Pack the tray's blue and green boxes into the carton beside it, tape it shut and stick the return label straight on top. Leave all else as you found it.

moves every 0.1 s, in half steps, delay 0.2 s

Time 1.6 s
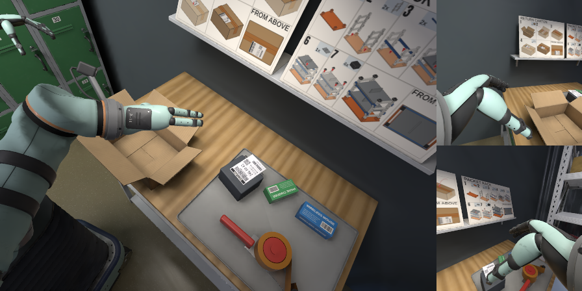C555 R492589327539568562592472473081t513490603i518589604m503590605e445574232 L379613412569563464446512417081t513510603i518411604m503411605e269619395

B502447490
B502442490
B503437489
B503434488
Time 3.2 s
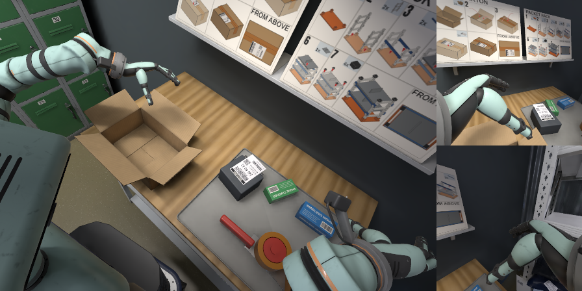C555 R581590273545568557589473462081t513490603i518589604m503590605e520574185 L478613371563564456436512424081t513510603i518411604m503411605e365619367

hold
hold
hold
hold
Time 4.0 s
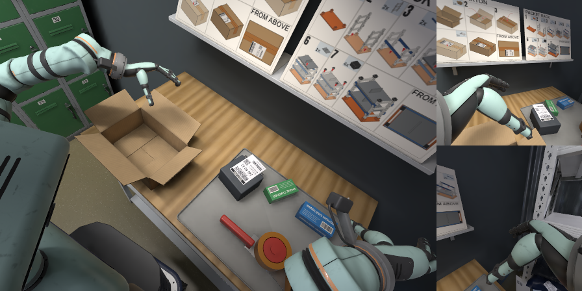C555 R580590273546568557588473462081t513490603i518589604m503590605e521574184 L477613370564564456436512424081t513510603i518411604m503411605e366618367

hold
R504500503498498502500
R511504510491492505500
R521510521484484510500
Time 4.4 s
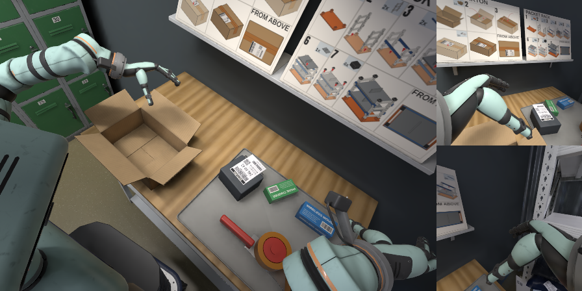C555 R580590273545569557589473463081t513490603i518589604m503590605e522574185 L477613371564564456436512424081t513510603i518411604m503411605e366618367

R530518533480476515500
R538526542475466519500
R548536547471458520500e579532540
R553548552471450520500e584540549
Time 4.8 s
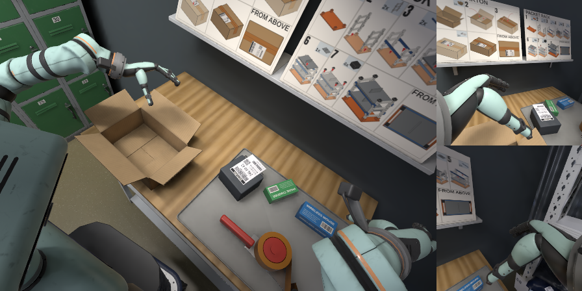C555 R586595281527581552596479484081t513490603i518589604m503590605e533577190 L477613371564564456436512424081t513510603i518411604m503411605e366618367

R557562555475444521500e585552553
R559574555481440519500e585566557
R557586551485440516500
R556596547492442513500
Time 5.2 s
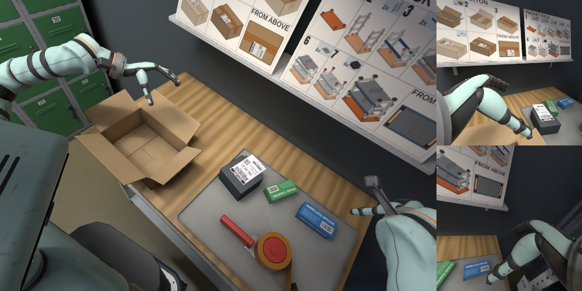C555 R598609292494592538596495527081t513490603i518589604m503590605e552589201 L477613371564564456436512424081t513510603i518411604m503411605e366618367

R550604542499444510500e554586557
R544606533505450505500e543590549
R537604526508460503500e532584543
R528592518508470501500e523570538
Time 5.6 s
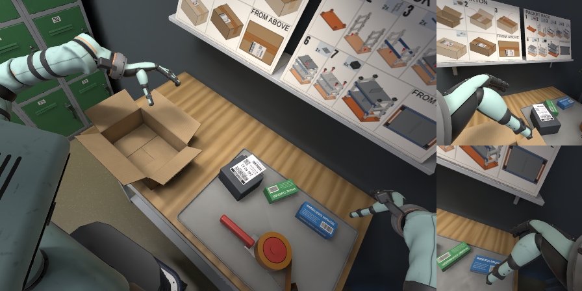C555 R608629301473592529579504561081t513490603i518589604m503590605e562602211 L477613371564564456436512424081t513510603i518411604m503411605e366618367

R519578511508476499500e514560530
R511556508506484499500e507546521
R504530503502492498500e504524515
R498512500e503512509
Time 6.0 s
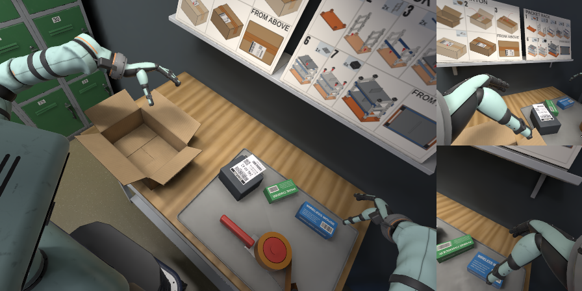C555 R614649305465590527563501578081t513490603i518589604m503590605e567619219 L477613370564564457436512424081t513510603i518411604m503411605e366618366

Re501500504
hold
hold
hold
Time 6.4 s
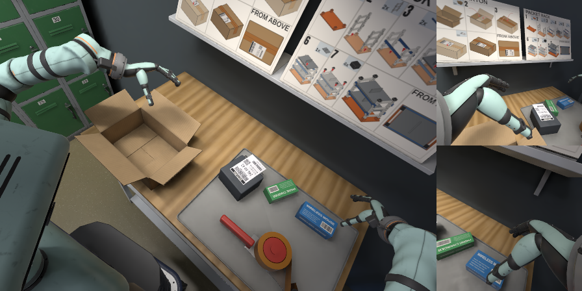C555 R614651305465590527562501579081t513490603i518589604m503590605e567620220 L477613371564564456436512424081t513510603i518411604m503411605e366618367

hold
R496494499
R494492497
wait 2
L496498499
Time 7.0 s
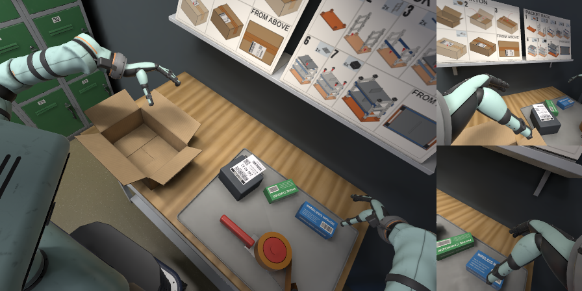C555 R614651305465590527562500579081t513490603i518589604m503590605e567620219 L477613371564564456436512424081t513510603i518411604m503411605e366618367

R498504500 L488500502
R498516500 L475502506
R496532499 L455508516500498502500
R496546499 L436516525499496504500
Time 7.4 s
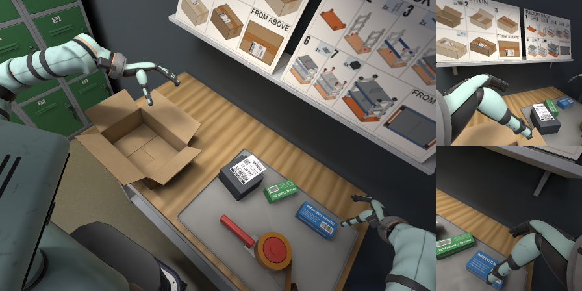C555 R614651305465590527562500579081t513490603i518589604m503590605e567620219 L477613371564564456436512424081t513510603i518411604m503411605e365618366

R496554499502498498500 L421520531
R496554499 L410522535497496504500
R496540497 L406524537497496504500
R498522498 L405526539499496504500
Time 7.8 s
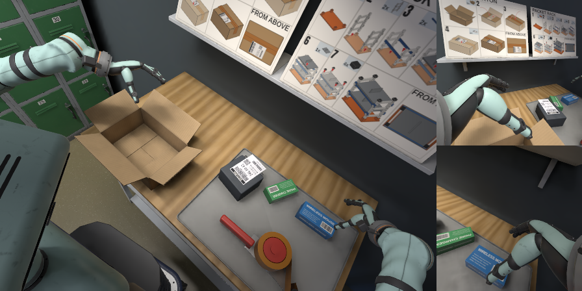C555 R614663305465590527561500579081t513490603i518589604m503590605e567626219 L462618377564565458438510422081t513510603i518411604m503411605e349618358

R498508500 L405526539499496504500
L405526539499496506500
L405526539497496506500
L406526537497496504500e467512465
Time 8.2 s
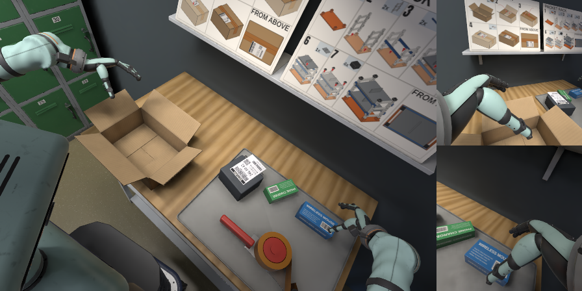C555 R614668305465590527561499579081t513490603i518589604m503590605e567628219 L441624386563566460441508420081t513510603i518411604m503410605e336615347

Re501502504 L404526536499496504500e474534474
L403526538499496504500
L403526538499496506500
L403524538e491546491
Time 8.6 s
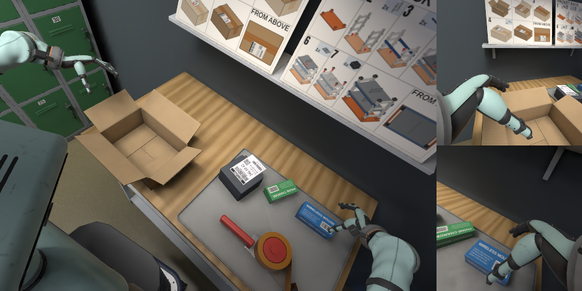C555 R614668305465590527561499579081t513490603i518589604m503590605e567628219 L421630394563567461443506418081t513510603i518411604m503410605e330619340

L406526537497496504500e493546491
L406528537497496506500e500540498
R498496498 L406526537499496506500e505534505
L408526537499496504500e507524507
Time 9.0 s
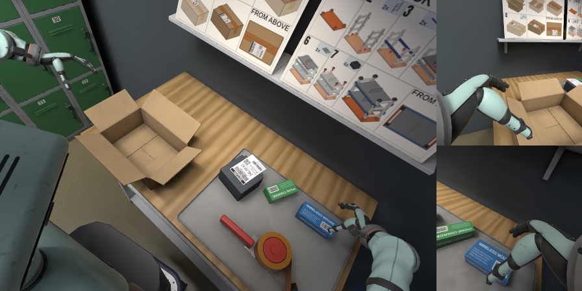C555 R614668305465590527561499579081t513490603i518589604m503590605e567628219 L400636403562569462446503416081t513510603i518411604m503410605e328628337

L418524532499496504500e510520512
L431520526499496506500e512516514
L451512517e510508512
L470508510
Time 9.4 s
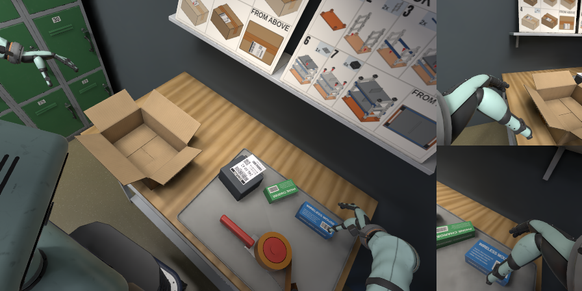C555 R614668305466590527561499579081t513490603i518589604m503590605e567628219 L384641410562570464448502415081t513510603i518411604m503410605e329632338

L485504504
hold
hold
hold
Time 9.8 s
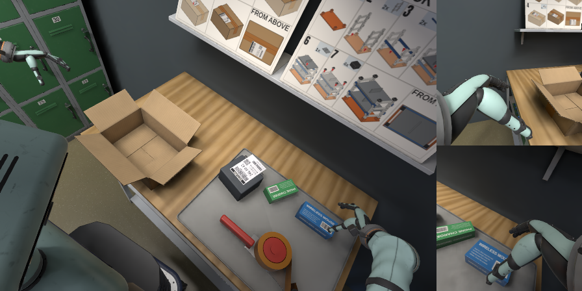C555 R614668305466590527561499579081t513490603i518589604m503590605e567628219 L376643413561571464448501414081t513510603i518411604m503410605e330634340

hold
L499496496
R500498498 L499494496
hold
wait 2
